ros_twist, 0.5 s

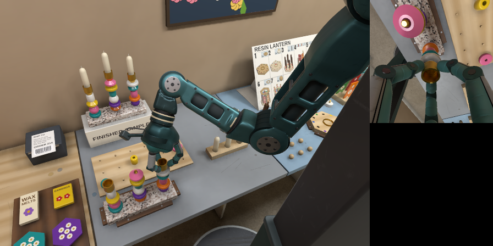R 150 335 169, 1 0 -100, 86 -51 1, 26, tips 0 -22 152, 17 10 153, -19 11 152. Base. Camera -283 315 730, 73 -7 -68, -7 -100 3

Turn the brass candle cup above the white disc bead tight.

twist: {linear: {x: -0.001, y: -0.001, z: 0.000}, angular: {x: 0.00, y: 0.00, z: -0.64}}
gripper: {position: 0.009}
thumb: {thumb_x: 0.000, thumb_y: 0.019, thumb_z: -0.010}
index: {index_x: -0.023, index_y: -0.013, index_z: -0.016}
middle: {middle_x: 0.025, middle_y: -0.014, middle_z: -0.017}
cmd_vel: {linear: {x: 0.000, y: 0.000}, angular: {z: 0.000}}
